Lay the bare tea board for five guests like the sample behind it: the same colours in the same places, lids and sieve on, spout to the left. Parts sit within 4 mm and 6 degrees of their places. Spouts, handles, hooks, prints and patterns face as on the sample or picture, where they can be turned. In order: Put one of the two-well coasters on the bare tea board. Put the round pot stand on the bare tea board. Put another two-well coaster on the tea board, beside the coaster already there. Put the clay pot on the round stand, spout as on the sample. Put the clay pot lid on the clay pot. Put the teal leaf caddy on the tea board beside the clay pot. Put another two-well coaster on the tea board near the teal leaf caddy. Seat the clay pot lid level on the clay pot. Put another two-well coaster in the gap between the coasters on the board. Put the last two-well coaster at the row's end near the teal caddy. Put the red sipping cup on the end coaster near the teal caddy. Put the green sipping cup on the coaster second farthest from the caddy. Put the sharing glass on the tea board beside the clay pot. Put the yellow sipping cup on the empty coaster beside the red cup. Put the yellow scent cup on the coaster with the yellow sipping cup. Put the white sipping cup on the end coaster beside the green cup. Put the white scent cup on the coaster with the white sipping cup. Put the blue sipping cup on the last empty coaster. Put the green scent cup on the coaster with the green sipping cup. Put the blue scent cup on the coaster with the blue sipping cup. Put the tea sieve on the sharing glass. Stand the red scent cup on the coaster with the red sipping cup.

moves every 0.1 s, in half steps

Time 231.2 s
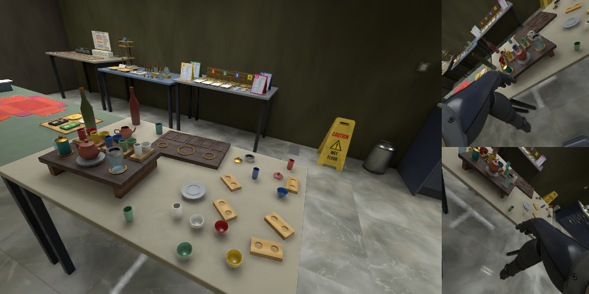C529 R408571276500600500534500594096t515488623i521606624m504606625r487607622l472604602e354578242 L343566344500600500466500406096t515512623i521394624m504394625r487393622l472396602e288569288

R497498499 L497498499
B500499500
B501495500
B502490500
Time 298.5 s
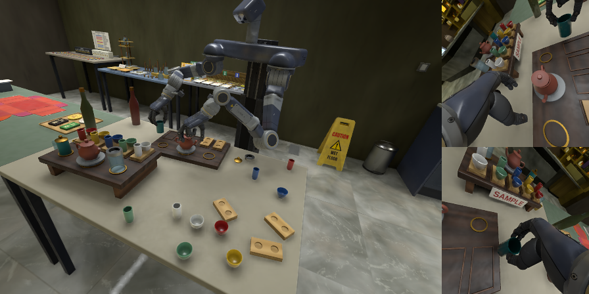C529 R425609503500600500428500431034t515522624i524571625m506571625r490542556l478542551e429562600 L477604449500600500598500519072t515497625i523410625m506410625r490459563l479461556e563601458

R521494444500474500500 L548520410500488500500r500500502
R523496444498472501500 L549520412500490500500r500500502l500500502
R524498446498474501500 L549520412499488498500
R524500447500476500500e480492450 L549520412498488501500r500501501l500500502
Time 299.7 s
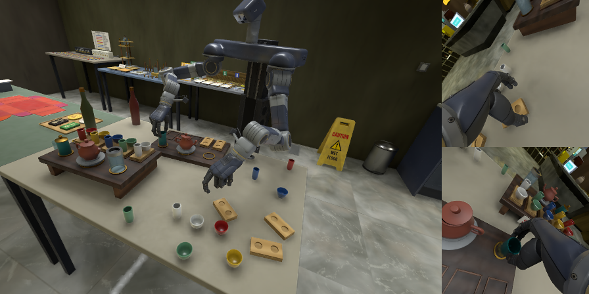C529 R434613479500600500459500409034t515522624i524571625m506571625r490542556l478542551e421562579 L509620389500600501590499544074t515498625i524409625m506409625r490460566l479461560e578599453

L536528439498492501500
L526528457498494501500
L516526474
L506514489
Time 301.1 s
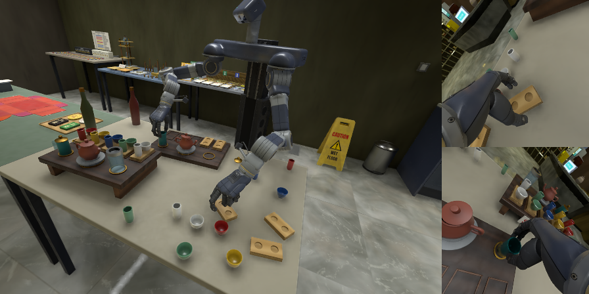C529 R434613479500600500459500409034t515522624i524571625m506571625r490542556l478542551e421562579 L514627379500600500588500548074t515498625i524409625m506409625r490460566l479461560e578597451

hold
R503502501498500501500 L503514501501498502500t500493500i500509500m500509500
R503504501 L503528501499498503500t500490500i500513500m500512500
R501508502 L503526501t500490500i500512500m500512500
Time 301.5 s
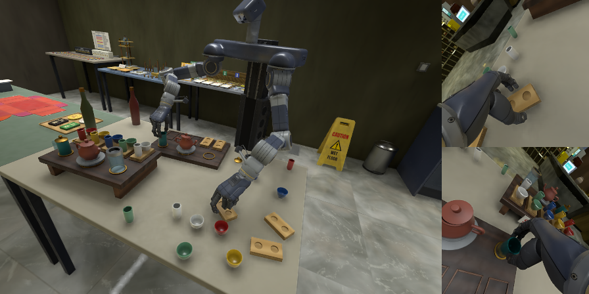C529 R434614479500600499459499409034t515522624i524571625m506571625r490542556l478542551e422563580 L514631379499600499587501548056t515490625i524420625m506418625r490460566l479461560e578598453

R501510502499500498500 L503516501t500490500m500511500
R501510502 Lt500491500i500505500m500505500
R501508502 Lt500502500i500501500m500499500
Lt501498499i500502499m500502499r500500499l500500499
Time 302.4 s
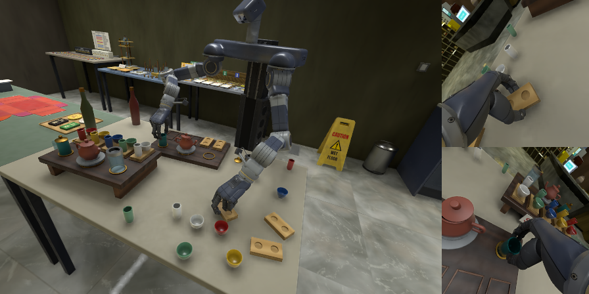C529 R434617479501600499459499409034t515522624i524571625m506571625r490542556l478542551e422564580 L515632379499600499587501549046t515485624i524424625m506424625r491460562l479461556e578599454

Rt500499500i500501500m500501500 Lr500500497l500500498
Rt500498500i500502500m500502500 Li499508499l500500498
Rt500497500i500504500m500503500 Lr499500497l500499498
Rt500496500i500504500m500504500
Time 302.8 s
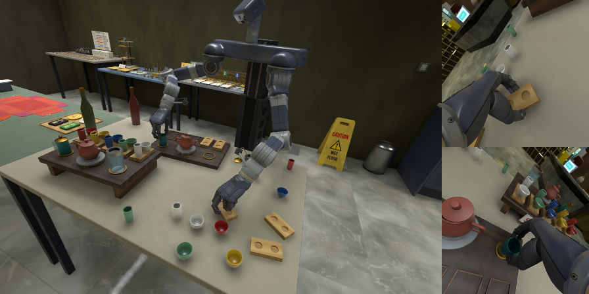C529 R434616479501600499459499409039t515519624i524574626m506574625r490542556l478542551e422564580 L515632379499600499587502549045t515485624i524425625m507425625r491460559l479460553e578599454

Rt500496500i500504500m500505500r500500503l500498504
Ri500503500r500499504l500499503 Lr500499499l500499498
Rr500498507l501498505
Rl501500503
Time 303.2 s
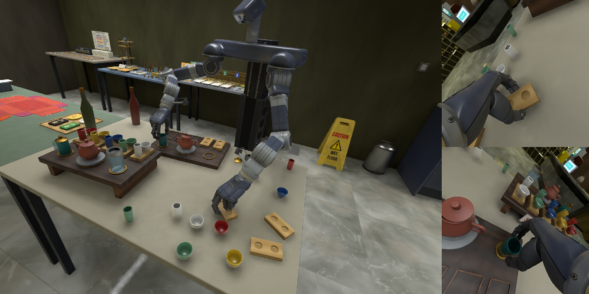C529 R434616479501600499459499409048t515516624i524578626m506578625r490541561l478540555e422564580 L515632379499600499587502549045t515485624i524425625m507425625r490460557l478459551e578599454

R501496502r500499505l500500503 Lr500498499
R501472502r500500502l500500502
R508448499499500503500r500500502
R541438490496500506500l500500501e486476471
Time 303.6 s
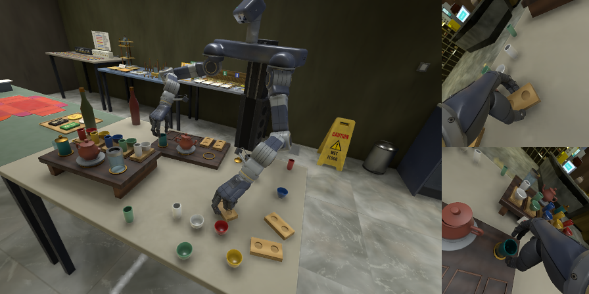C529 R434612479500600499459499409048t515515624i524578626m506579625r490540565l478540558e421562580 L515632379499600499587502549045t515485624i524425625m507425625r490458556l478459551e578599453

R579438482492500512500l500500501e485482446
R598448476487500516500
R603458477483500517500l501499501
R597468479484500519500
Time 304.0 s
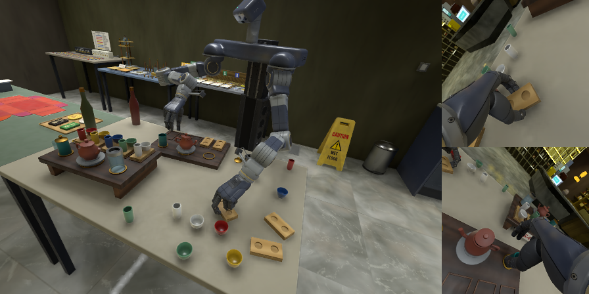C529 R454599474489599489460486409048t515515624i524578626m506579625r490540566l478540559e420561564 L515632379499600499587502549045t515485624i524425625m507425625r490458556l478459551e578599454

R584478484484500519500e511508401
R565492490486500514500e513508424
R543502494489500511500e516510447
R521504498
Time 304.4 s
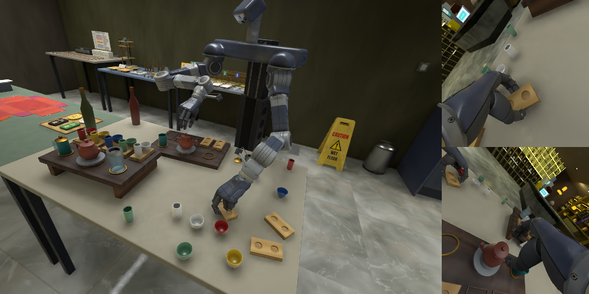C529 R467596471479596480462473411048t515515624i524578626m506579625r490540566l479539559e423563547 L515632379499600499587502548045t515485624i524425625m507425625r490458556l478459551e578599454

R507502502
R501500502500498500500
hold
R501500502500500500500
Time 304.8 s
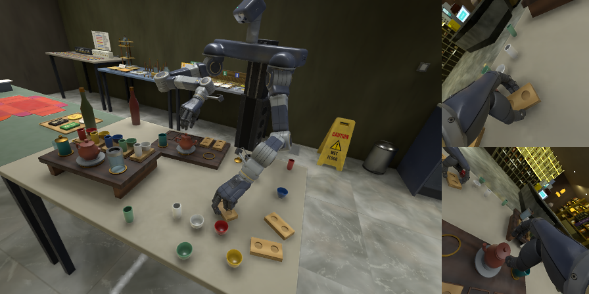C529 R468597470477595478463471412048t515515624i524578626m506579625r490540566l479539559e423564546 L515632379499600499587502549045t515485624i524425625m507425625r490458556l478459551e578599454

hold
Rt500504500i500495500m500496500
R499506503t500505500m500495500
R498512501t500505500i500494500m500495500
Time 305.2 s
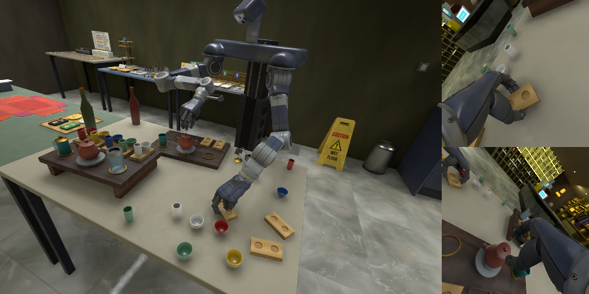C529 R468597470477595479463471412042t515518624i524575626m506575625r490540566l479539559e423564546 L515632379499600499587502548045t515485624i524425625m507425625r490458556l478459551e578599454

R497514499t500504500i500494500m500495500
R497514499t500504500i500494500m500495500
R497514499t500504500i500494500m500495500
R497514499t500504500i500494500m500495500
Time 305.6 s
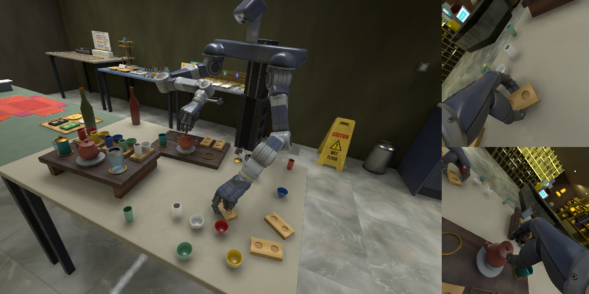C529 R468601470477595479463471412030t515523624i524567626m506569625r490540566l479539559e423565547 L515632379499600499587502549045t515485624i524425625m507425625r490458556l478459551e578599454

R497514499t500504500i500494500m500495500
R497514499t500504500i500494500m500495500
R497514499t500504500i500494500m500495500
R496512500t500505500i500494500m500495500
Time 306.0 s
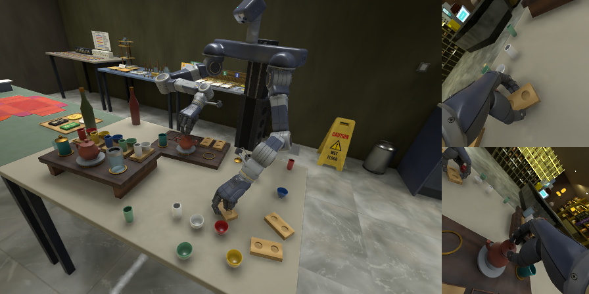C529 R467604469477595479463471412018t515528624i524560626m506563626r490540566l479539559e424567549 L515632379499600499587502548045t515485624i524425625m507425625r490458556l478459551e578599454

Rt500505500i500494500m500495500
Rt500505500i500493500m500495500
Rt500505500m500494500
Rt500505500i499496499m500494500
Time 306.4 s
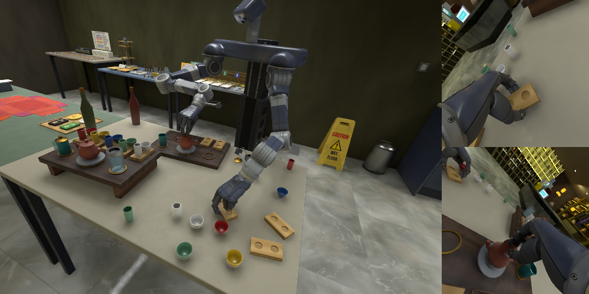C529 R466605469477595479463471412008t515533625i525554626m506557626r490540566l479539559e424567549 L515632379499600499587502548045t515485624i524425625m507425625r490458556l478459551e578599454

Rt500500499m500494500
Rt501506498i498495498m500499498
Rt501511497i498493498m500498498r500500497l500500498
Rt501513497m500498498
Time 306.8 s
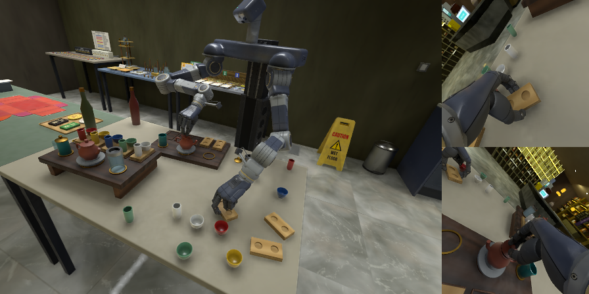C529 R467605469477595479463471412004t515534624i524552626m506554625r490540565l479539559e424567549 L515632379499600499587502549045t515485624i524425625m507425625r490458556l478459551e578599454

Ri498492497r500500497l501500497
Rm499495498r500500497
Rr500500497l501501498
Rr500500497l500500498
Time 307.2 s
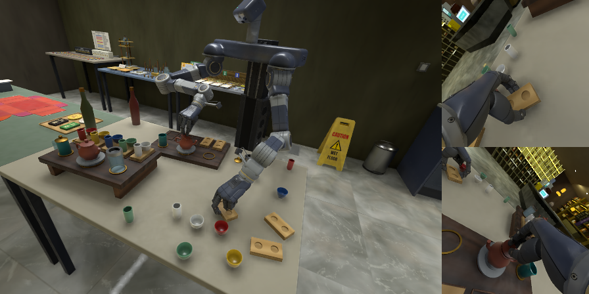C529 R467605469477595479463471412003t514535625i524551626m506554625r491540561l479539556e424567549 L515632379499600499587502548045t515485624i524425625m507425625r490458556l478459551e578599454

Rt502512496r500500497l500500498
Rl500500498
Rr499501498l500501498
R501498502501500497500m500495497r499501498l500501498
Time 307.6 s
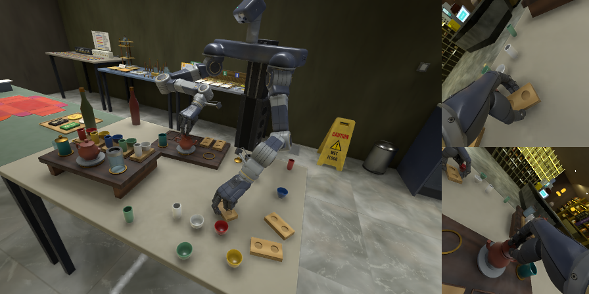C529 R467605469477595479463471412003t514535624i524551626m506554625r490540558l479540553e424567549 L515632379499600499587502548045t515485624i524425625m507425625r490458556l478459551e578599454

R498494501505500491500e495490504
R495488498511500485500
R495486498515500477500t503512496r500501499l500501499
R498488501518500474500 Lt500485498m499508498r500499499
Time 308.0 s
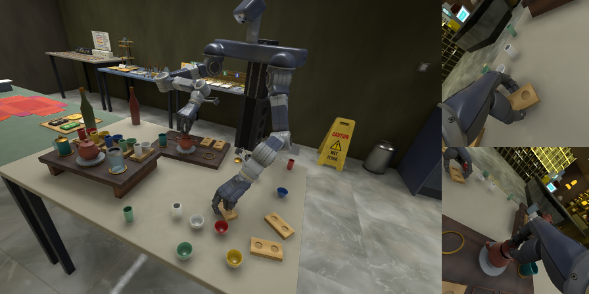C529 R466603469488598486460482410003t514535624i524551626m506554625r490541557l479541552e422565551 L515632379499600499587502549045t515485624i524425625m507425625r490458556l478459551e578599454

R496492501516500476500
R497494499512500480500i498492497r500502499
R500496500506500489500e497494503
Rt502513496
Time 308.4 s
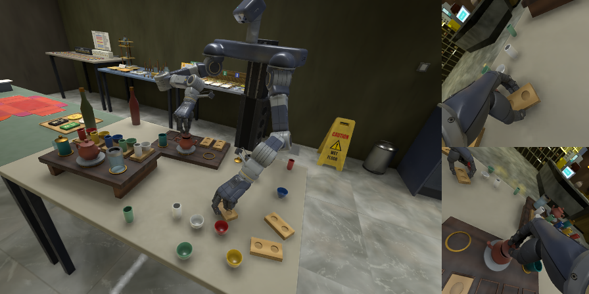C529 R466602469502600495459497409002t515535624i525551626m506553625r490543556l478541551e422564552 L515632379499600499587502548045t515485624i524425625m506425625r490457556l478459551e578599454

hold
hold
R501502502497500499500
R499506503
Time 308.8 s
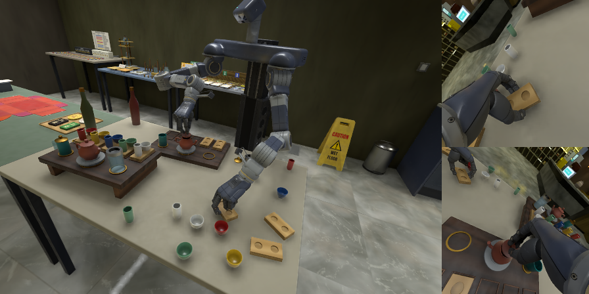C529 R466603469503600495459497409002t515535624i525551626m506554625r490543556l478541551e422564552 L515632379499600499587502548045t515485624i524425625m506425625r490457556l478459551e578599454

R499510503
R501512502
R501512502
R501512502
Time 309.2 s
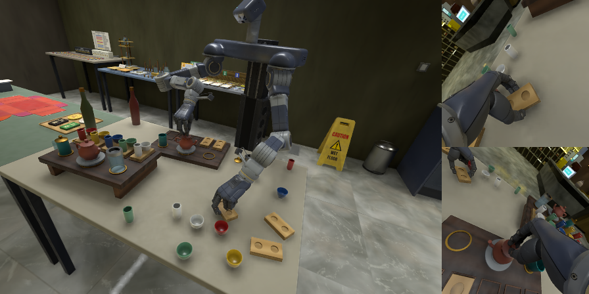C529 R466605469503600495459496409002t515535624i525551626m506554625r490543556l478541551e422566554 L515632379499600499587502549045t515485624i524425625m506425625r490457556l478459551e578599454

R501508502
hold
hold
hold
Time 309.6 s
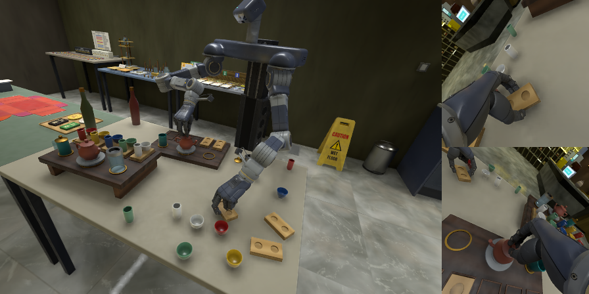C529 R466606469503600495459496409002t515535624i525551626m506554625r490543556l478541551e422566554 L515632379499600499587502549045t515485624i524425625m506425625r490457556l478459551e578599454

R501498504
R502498506
hold
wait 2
Rt501507498i499496499m500498499
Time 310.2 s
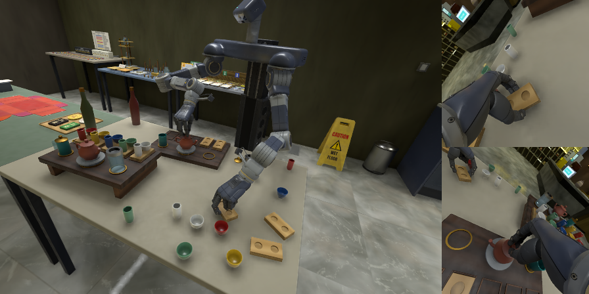C529 R466606469503600495459496409002t515535624i525551626m506554625r490543556l478541551e422566554 L515632379499600499587502549045t515485624i524425625m506425625r490457556l478459551e578599454

Rt501500500i500499500m500499500
Rt500498500i500501500m500501500
Rt500497500i500503500m500503500
Rt500497499i500502499m500504499
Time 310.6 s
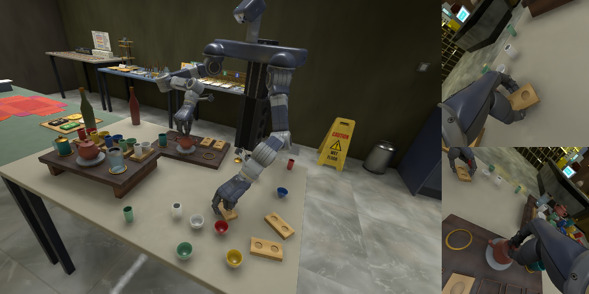C529 R466606469503600495459496409007t514531624i524551626m506556625r490543556l478541551e422566554 L515632379499600499587502549045t515485624i524425625m506425625r490457556l478459551e578599454

Rt500494500i501513500m500509500r500499502l500499501
Rt501492500i500518499m500509500r500497503l501497503
Rt501495500r500498506l501498505
Rt500501500i499507499m500503500r500499504
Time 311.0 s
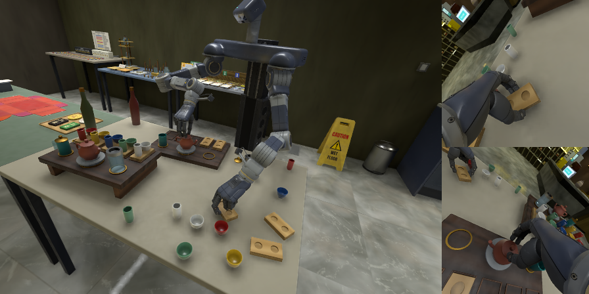C529 R466606469503600495459496409026t515524624i524566625m506565625r490540559l479539554e422566554 L515632379499600499587502549045t515485624i524425625m506425625r490457556l478459551e578599454

Rt500503500i499501500l500500502
Rr500500502l500500502
hold
Rr500500502
Rr500500502l500500502
Rr500500502
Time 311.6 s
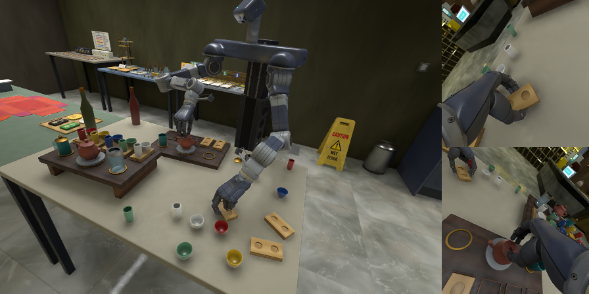C529 R466606469503600495459496409024t515527624i523567625m506566625r490540564l478539558e422566554 L515632379499600499587502549045t515485624i524425625m506425625r490457556l478459551e578599454

R501490502502500499500i500499500r500500502 L498486507
R499472503503500503500 L493462516502502499500
R483458511506500504500e489466494 L484446536501508497500
R459456522506502504500e486460518 L472442565499512498500
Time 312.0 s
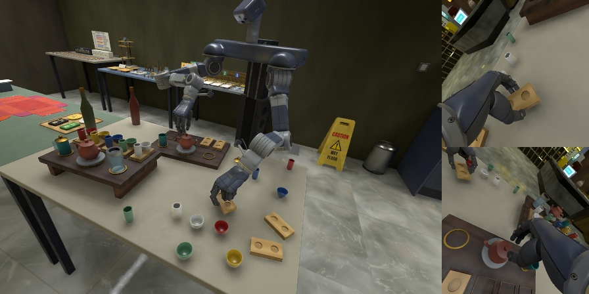C529 R463600471501600498459499409024t515527624i523566625m506566625r490540566l478539559e421562553 L512624384500600500589500545045t514485624i524425625m506425625r490457556l478459551e578598453

R442458533506502504500e484468547 L463446586500514500500
R436460538e487474565 L457452592502516499500
R434462539 L457458592502516499500
R433464537500502500500 L459462593500516500500
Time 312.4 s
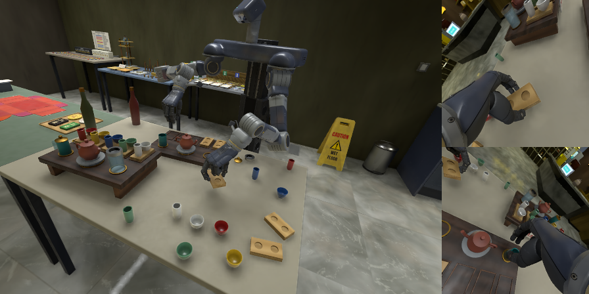C529 R449591479500600500458500409024t515527624i523566625m506566625r490540566l478539559e418556566 L503614404500600500594500534045t514485624i524425625m506425625r490457556l478459551e576601456

R433466537 L459464593500516500500e491504504
R433466537 L458466594502516499500
R433466537500502500500e508484559 L458466594502516499500
R433468537e510486554 L458468594503516501500
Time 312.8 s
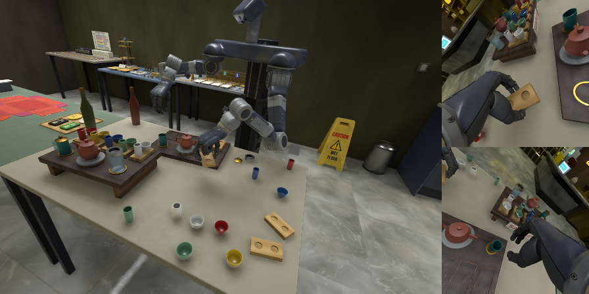C529 R434584487500600500457500410024t515527624i523566625m506566625r490540566l478539559e420554581 L493606425500600500597500523045t514485624i524425625m506425625r490457556l478459551e573602457

R434468539e512488553 L458468594501516502500
R434466539 L458468594500516500500
R433466537500502500500 L459470593500514500500
R433468537 L459472593500514500500
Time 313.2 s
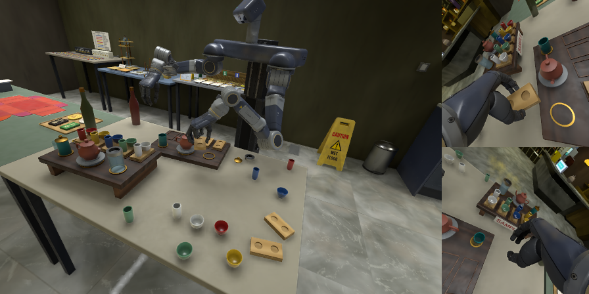C529 R418577495500600500456500410024t515527624i523566625m506566625r490540566l478539559e423552592 L483600446500600500599500511045t514485624i524425625m506425625r490457556l478459551e567600456

R433470537 L458474594502516499500
R435468536501502502500e508488527 L458476596503516501500
R435468536e507482523 L459480598501516502500
R435466536500502500500 L459486598500516500500
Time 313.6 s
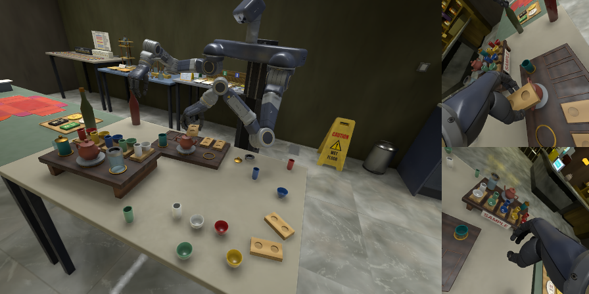C529 R405571502500600500455500411024t515527624i523566625m506566625r490540566l478539559e425549598 L475596465500600500600500500045t514485624i524425625m506425625r490457556l478459551e556597454

R436466538 L456494597500516500500
R435468536 L456500597501516502500e449484507
R437470536 L458512596501514502500
R440470534501502502500 L461528593501514502500
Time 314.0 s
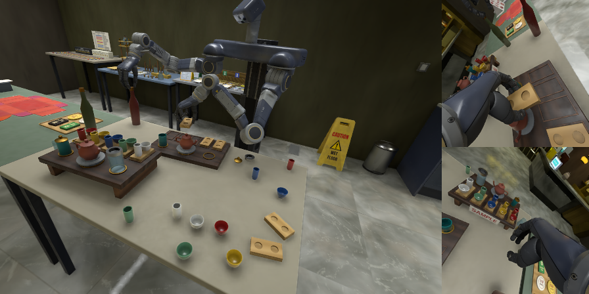C529 R389564510501600500455500411024t515527624i523566625m506566625r490540566l478539559e425547599 L464596486500600500599500489045t514485624i524425625m506425625r490457556l478459551e544594456

R450472531e497482499 L466546582501516502500
R460478524e497482497 L471566569500516500500
R474484515e496486495 L480578553500514500500
R490492506 L489580532501514502500
